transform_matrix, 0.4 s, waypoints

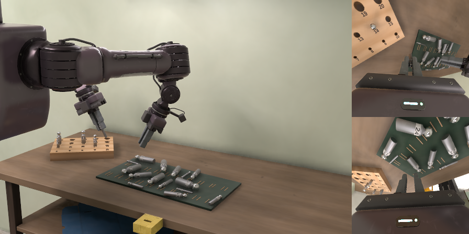R 540 -158 115, -21 40 -89, -72 -68 -14, 17. L 555 40 141, 7 -45 -89, 13 -88 46, 8. Base. Camera -659 -928 586, 85 45 -25, 47 -88 2
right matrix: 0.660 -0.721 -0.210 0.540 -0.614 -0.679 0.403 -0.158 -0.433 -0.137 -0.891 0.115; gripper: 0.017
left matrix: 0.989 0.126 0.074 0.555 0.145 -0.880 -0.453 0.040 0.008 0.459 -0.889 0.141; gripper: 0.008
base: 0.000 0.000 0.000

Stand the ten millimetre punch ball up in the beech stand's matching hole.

right matrix: 0.904 -0.403 -0.141 0.553 -0.377 -0.908 0.181 -0.245 -0.201 -0.111 -0.973 0.091
left matrix: 0.993 0.114 0.036 0.587 0.119 -0.966 -0.229 0.045 0.009 0.231 -0.973 0.119; gripper: 0.000
